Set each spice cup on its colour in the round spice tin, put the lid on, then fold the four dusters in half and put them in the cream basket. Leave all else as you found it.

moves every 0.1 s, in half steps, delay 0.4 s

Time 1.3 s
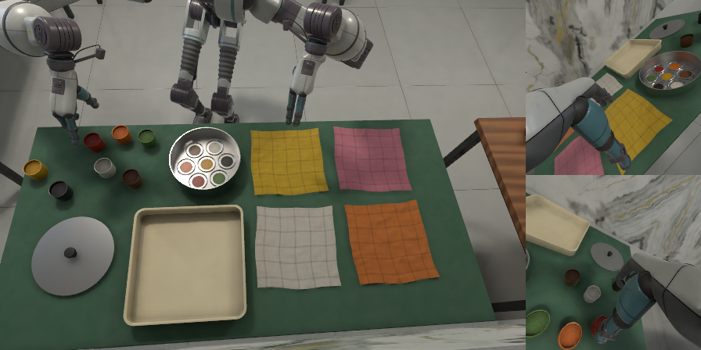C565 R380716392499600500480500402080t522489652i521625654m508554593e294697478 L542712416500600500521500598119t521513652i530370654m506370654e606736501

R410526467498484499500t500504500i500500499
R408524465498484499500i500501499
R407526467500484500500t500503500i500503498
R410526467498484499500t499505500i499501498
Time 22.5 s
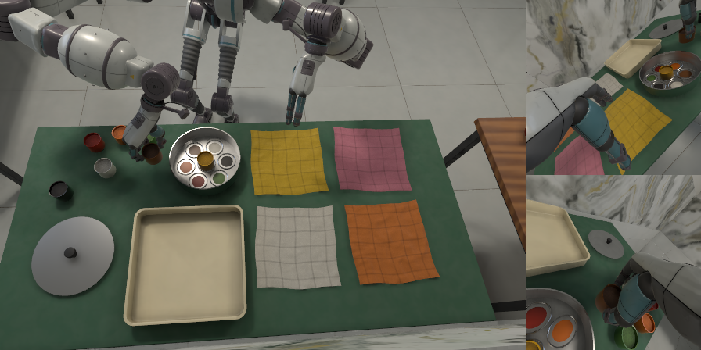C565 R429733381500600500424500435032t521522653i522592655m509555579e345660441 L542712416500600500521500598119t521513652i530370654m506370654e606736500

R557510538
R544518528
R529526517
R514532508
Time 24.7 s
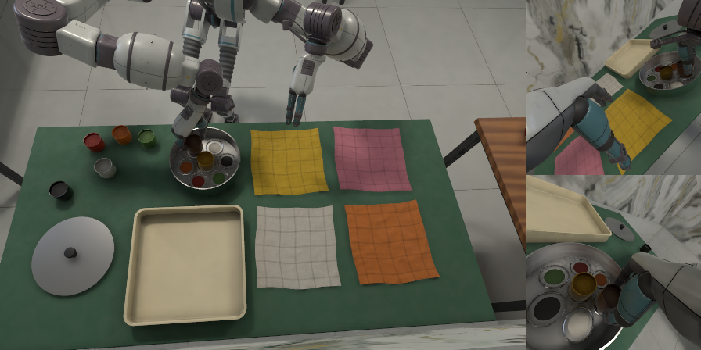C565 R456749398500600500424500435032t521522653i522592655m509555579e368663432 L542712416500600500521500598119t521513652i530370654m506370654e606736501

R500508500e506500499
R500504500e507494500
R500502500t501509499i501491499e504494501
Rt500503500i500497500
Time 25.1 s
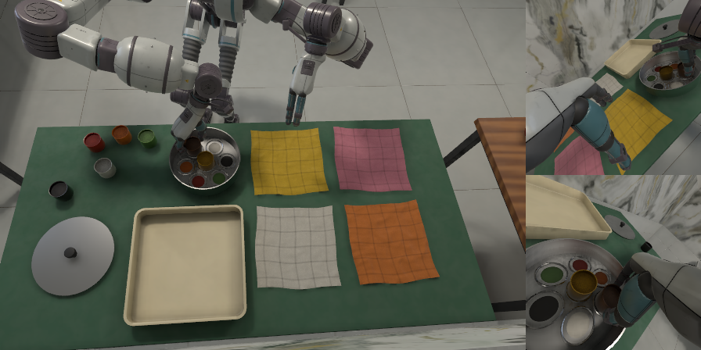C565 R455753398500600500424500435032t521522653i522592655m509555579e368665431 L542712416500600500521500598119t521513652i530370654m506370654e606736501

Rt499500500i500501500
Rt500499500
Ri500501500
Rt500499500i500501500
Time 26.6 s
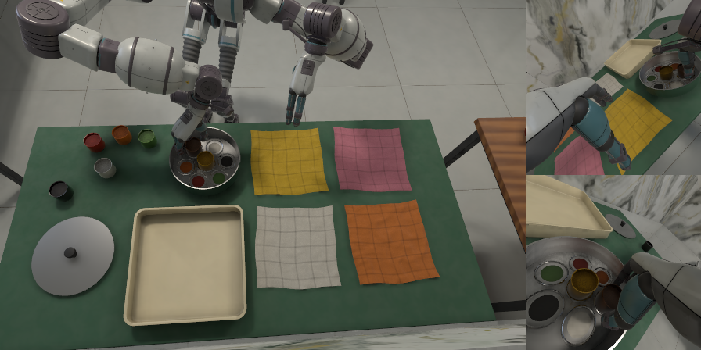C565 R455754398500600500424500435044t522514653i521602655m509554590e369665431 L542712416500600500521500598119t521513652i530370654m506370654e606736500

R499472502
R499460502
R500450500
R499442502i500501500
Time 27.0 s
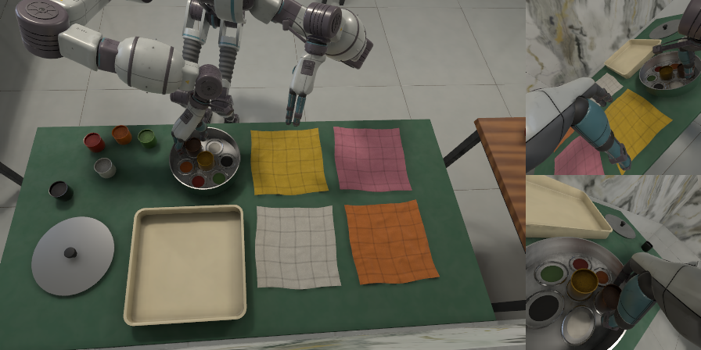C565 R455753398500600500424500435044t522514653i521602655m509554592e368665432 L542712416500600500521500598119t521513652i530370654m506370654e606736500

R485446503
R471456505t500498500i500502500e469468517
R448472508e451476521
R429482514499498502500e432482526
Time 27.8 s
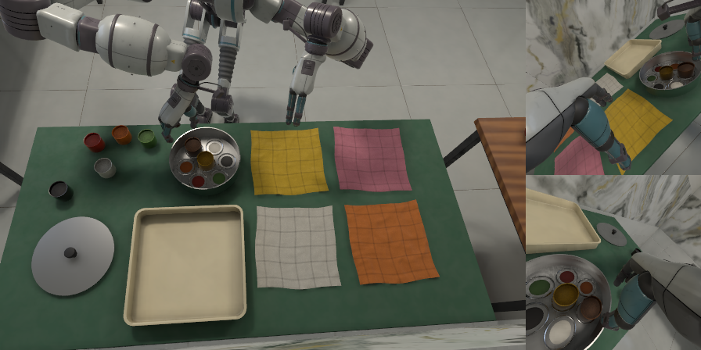C565 R447735400500600500424500435046t522513653i521603655m509554592e360655436 L542712416500600500521500598119t521513652i530370654m506370654e606736501

R423510515t500497500i500503500e429506537
R440520510i500502500e447512527
R464526505e469514514
R482530504e485516503
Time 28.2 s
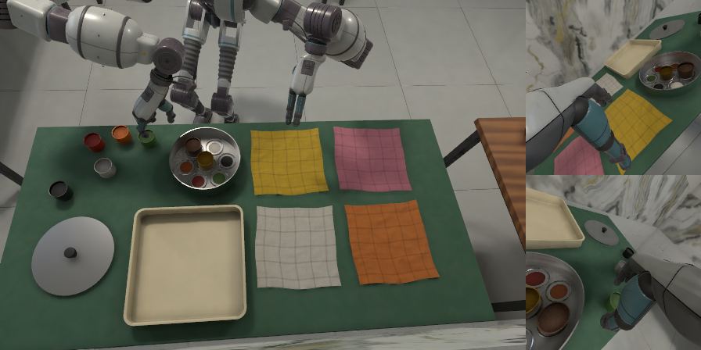C565 R427735404500600499424500435050t522510653i521606655m509554592e341654444 L542712416500600500521500598119t521513652i530370654m506370654e605736501

R493524500e494514498
R498514499e500506497
R500508500
hold
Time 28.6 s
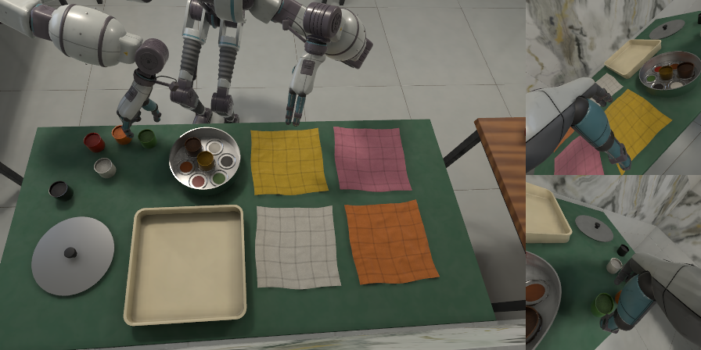C565 R415739406500600500424500435053t522508653i521608655m509554592e329656451 L542712416500600500521500598119t521513652i530370654m506370654e606736501

hold
hold
R500504500
R500510500t500501500i500499500
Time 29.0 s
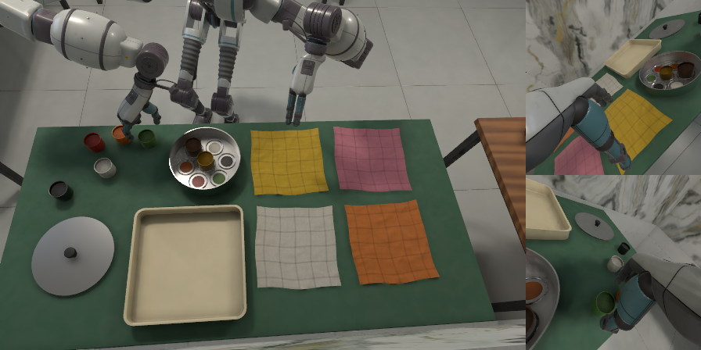C565 R415742406500600500424500435053t522508653i521608655m509554592e329658450 L542712416500600500521500598119t521513652i530370654m506370654e606736501

R497518500
R497526500t500502500
R497534500t500502500
R497538500t500506500i500496500m500500499e502514494
R496536499t500502500i500498500m500500501e501512496
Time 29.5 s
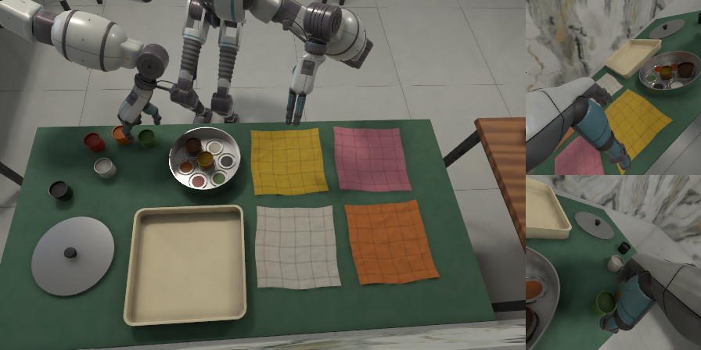C565 R415744406500600500424500435053t522508653i521608655m509554592e329658450 L542712416500600500521500598119t521513652i530370654m506370654e606736501

R497528500t500502500e498518496
R497520500t500506500i501495500m500500499e497512498
R497514500t500499500i500499500m499500500
Rm499500500
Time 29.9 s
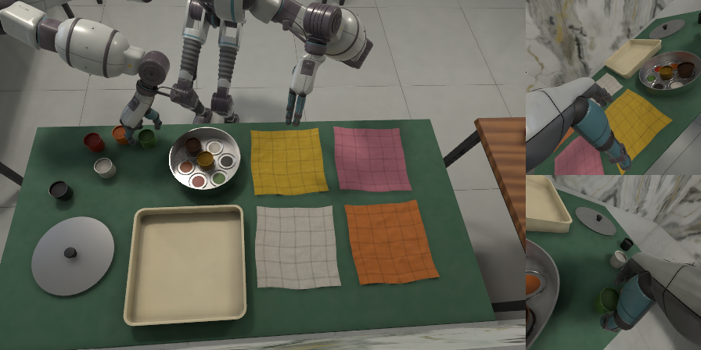C565 R414751406500600500424500435048t522512653i521606655m509554592e329662449 L542712416500600500521500598119t521513652i530370654m506370654e606736501

Rt500497500m500500501
hold
hold
Rt500504500i500497500
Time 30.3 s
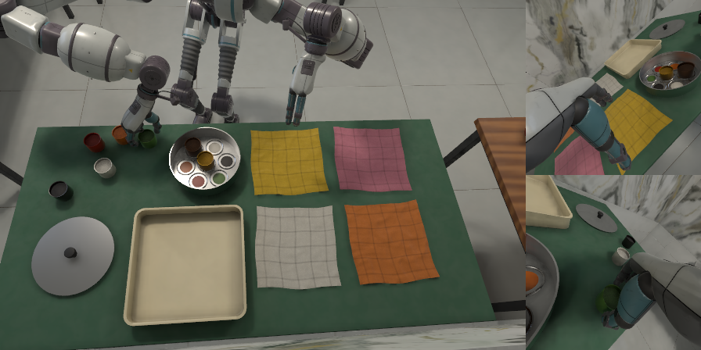C565 R413755406500600500424500435044t522514653i522603655m508554592e329665448 L542712416500600500521500598119t521513652i530370654m506370654e606736501

Rt500506500i500496500
Ri500496500
Rt500505500i500496500
Rt500504500i500495500
Ri500495500
Rt499503500i500495500
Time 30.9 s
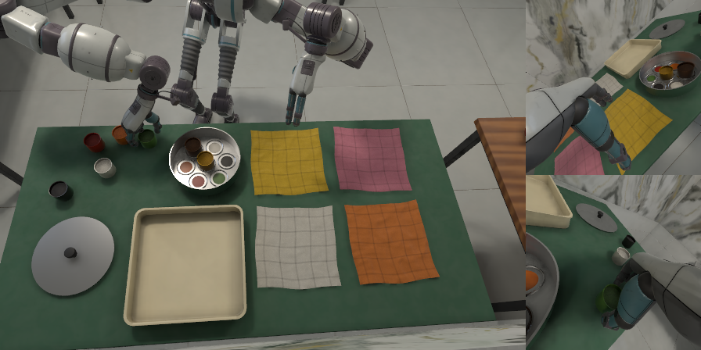C565 R414755406500600500424500435043t522515653i521602655m508554593e329665448 L542712416500600500521500598119t521513652i530370654m506370654e606736501

Rt499499500i500494500
Rt500498500i501494500
Rt500502500i500497500
Rt501509499i501495499m500500498
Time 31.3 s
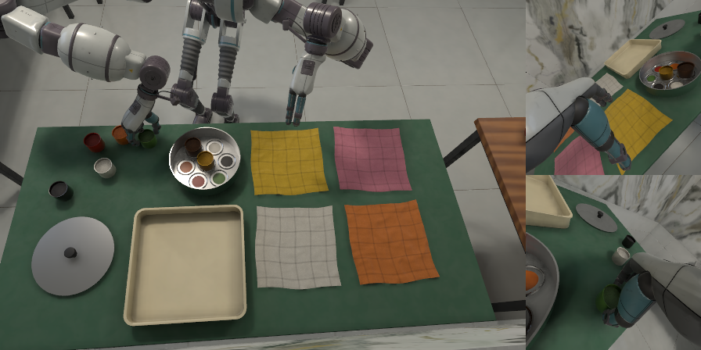C565 R414755406500600500424500435036t522520653i521596655m508554593e329665448 L542712416500600500521500598119t521513652i530370654m506370654e606736501

Rt501514498i501491498m500499496
Ri501490498
Rt501513498i501488498m500500496
Rt501512499m500500496
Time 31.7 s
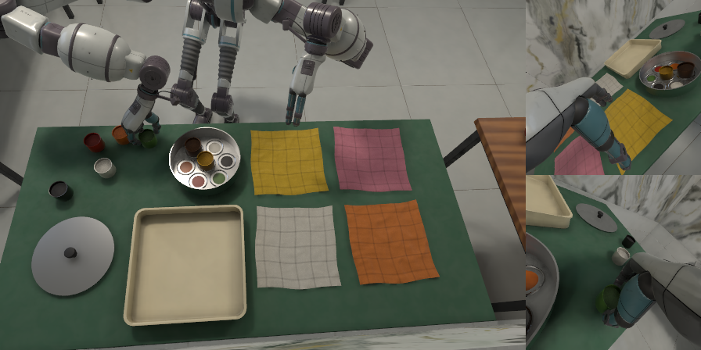C565 R414755406500600500424500435035t521518653i522592655m509554593e329665448 L542712416500600500521500598119t521513652i530370654m506370654e606736501

Rm500500496
Rm500500496
R500496500
R500490500m500500496
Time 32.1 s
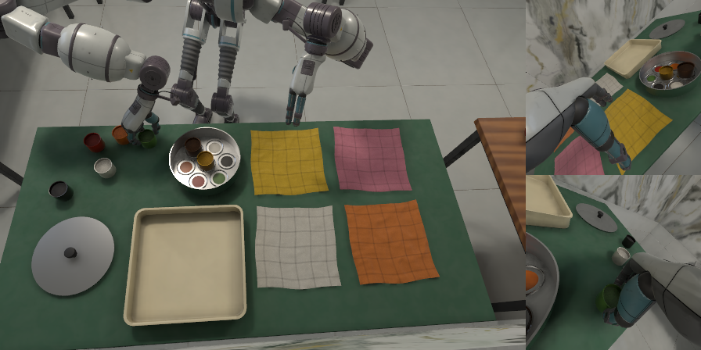C565 R414755406500600500424500435031t522522653i522592655m509554589e329665448 L542712416500600500521500598119t521513652i530370654m506370654e606736501

R500480500
R500468500m500500497
R500454500m500501498
R500444500e495466514
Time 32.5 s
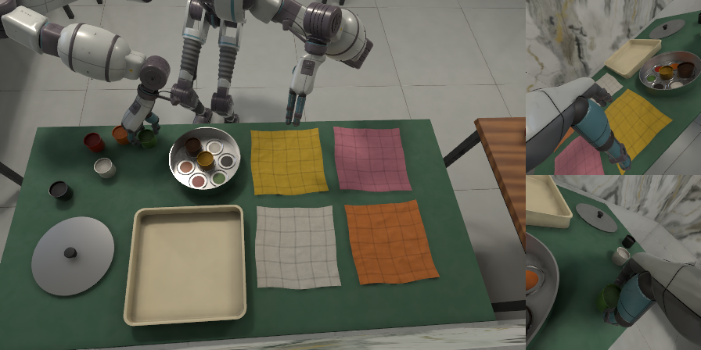C565 R414755406500600500424500435031t522522653i522592655m509554584e329665448 L542712416500600500521500598119t521513652i530370654m506370654e606736501

R503440500m500502498e500464513
R507442498503500500500e503468510
R520452490e516474499
R535462481e532478487
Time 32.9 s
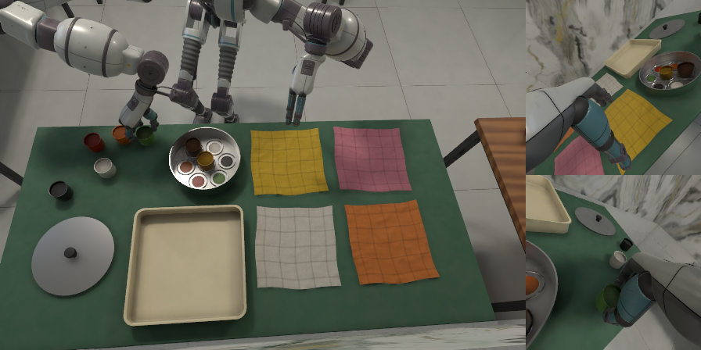C565 R413748406500600500424500435031t522522653i522592655m509554580e328662450 L542712416500600500521500598119t521513652i530370654m506370654e606736501

R553478473e551488473
R571486463e565492464
R582496459e578504457
R585500454e584502459
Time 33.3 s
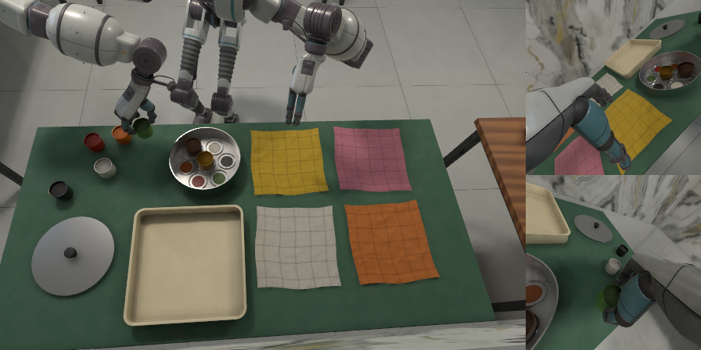C565 R415736405500600500424500435032t522522653i522592655m509556578e329654451 L542712416500600500521500598119t521513652i530370654m506370654e606736501

R585502454
R587498455
R587498455e583508470
R587500455e588506474
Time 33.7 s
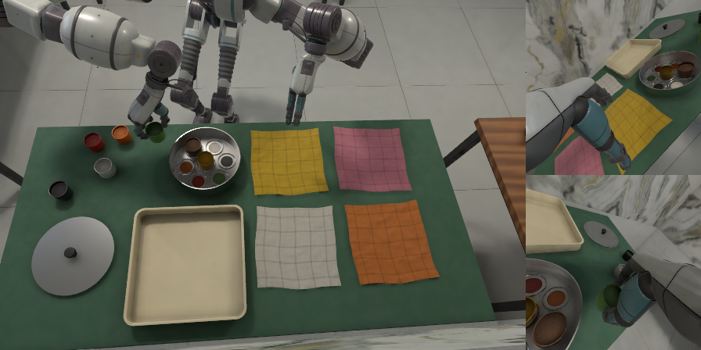C565 R429733398500600501424500435032t522522653i522592655m509556578e343653444 L542712416501600500521500598119t521513652i530370654m506370654e606736500

R587500455e587506478
R587500455e587510481
R584502456e580538478
R578504457e571552479
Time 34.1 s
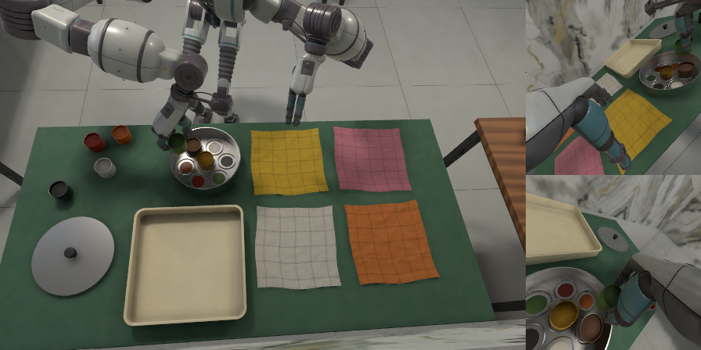C565 R448733388500600501424501435032t522522653i522592655m509556578e362655436 L542712416501600500521500598119t521513652i530370654m506370654e606736500

R566510462
R552516472e553534490
R535522481e530546490 Le499502502
R516530489e509546492
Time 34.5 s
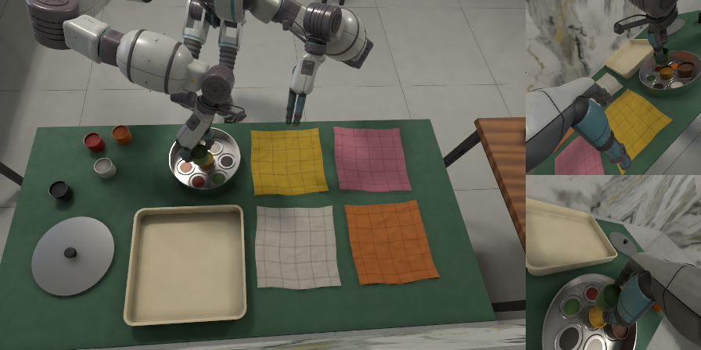C565 R467733378499600501424500435032t522522653i522592655m509556578e381659431 L542712416501600500521500598119t521513652i530370654m506370654e606735500

R504538495
R498540499
R500534500
R500530500
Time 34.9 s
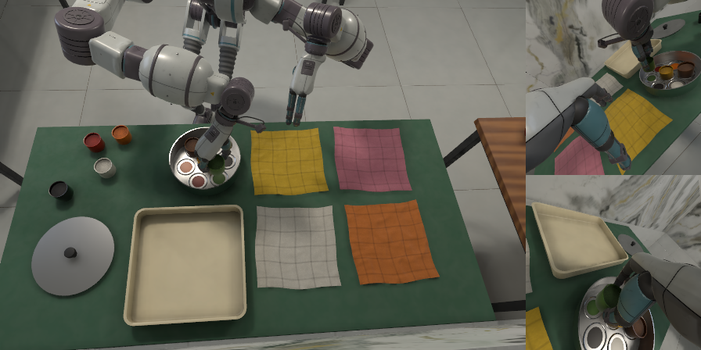C565 R479736372499600501424500435032t522522653i522592655m509556578e393668428 L542712416500600500521500598119t521513652i530370654m506370654e606736500

R500524500
R500516500e497522498
R500508500e497522498
Re496512499
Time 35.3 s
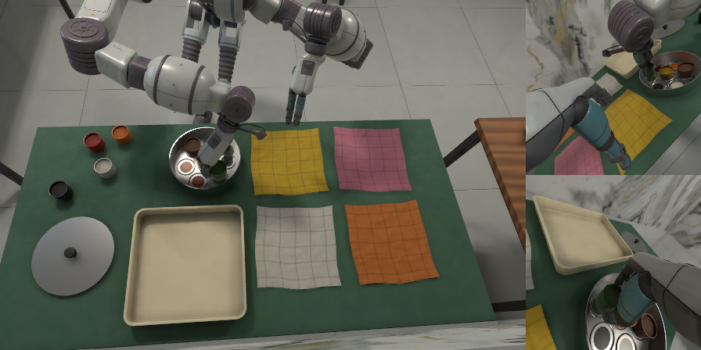C565 R479744371500600501424500435032t522522653i522592655m509556578e393675427 L542712416500600500521500598119t521513652i530370654m506370654e606736500

hold
hold
hold
R499504502
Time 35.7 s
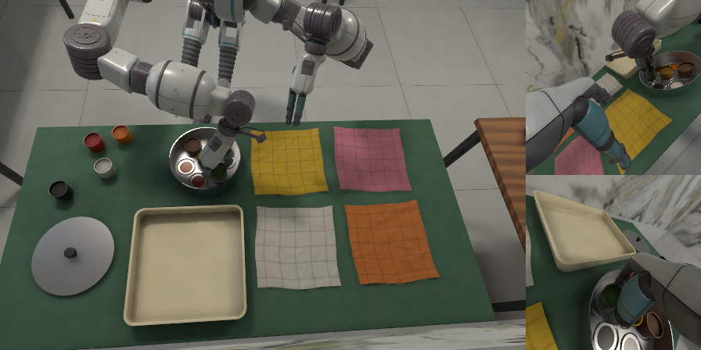C565 R479748371500600500424500435032t522522653i522592655m509556578e393679427 L542712416500600500521500598119t521513652i530370654m506370654e606736500

R497508500
R496514499
R497516500
R497518500t500512498
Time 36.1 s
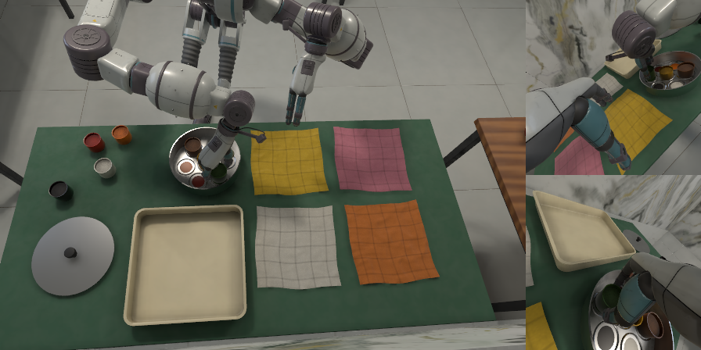C565 R479748371500600500424500435032t522522653i522592655m509556578e393679427 L542712416500600500521500598119t521513652i530370654m506370654e606736500

R500516500
R500514500
R500508500
R500504500
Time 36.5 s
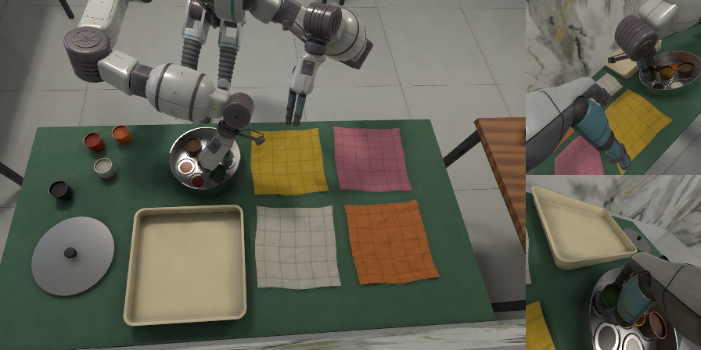C565 R479751371500600500424500435032t522522653i522592655m509556578e393681426 L542712416500600500521500598119t521513652i530370654m506370654e606736500

Rt500509499i501491499
Rt500503500i500497500
Rt500499500i500501500
hold
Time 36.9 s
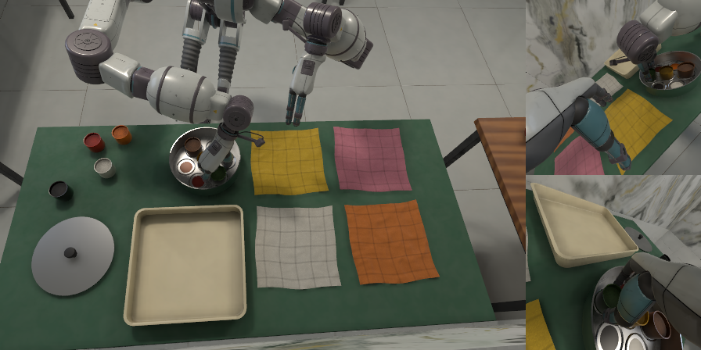C565 R479754371500600500424500435032t521522653i522592654m509556578e393683426 L542712416500600500521500598119t521513652i530370654m506370654e606736500

Rt500499500i500501500
hold
Rt500497500i500503500
Rt500493500i500508500m500499504
Rm500498509
Rt500497500m500498509
Ri500501500m500499509
Rm500500506
hold
